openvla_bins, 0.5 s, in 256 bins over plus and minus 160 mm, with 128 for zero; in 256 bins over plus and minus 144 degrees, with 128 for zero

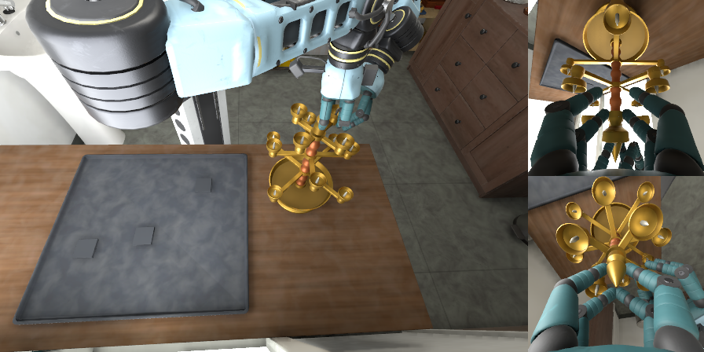R 142 -117 503, 7 54 84, 20 -83 52, 17, tips 19 -16 130, 19 18 130, -19 5 126, -19 -5 126. L 178 -138 588, -53 79 31, 71 61 -34, 34, tips 19 25 131, 19 -25 131, -19 -17 133, -19 16 133. Base. Camera 686, 5 -52 -85

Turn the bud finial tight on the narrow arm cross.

116 135 123 125 156 173 5 128 127 129 128 129 129 128 129 129 128 128 129 128 128 128 128 128 128 76 128 128 128 128 128 128 128 128 128 128 128 128 128 128 128
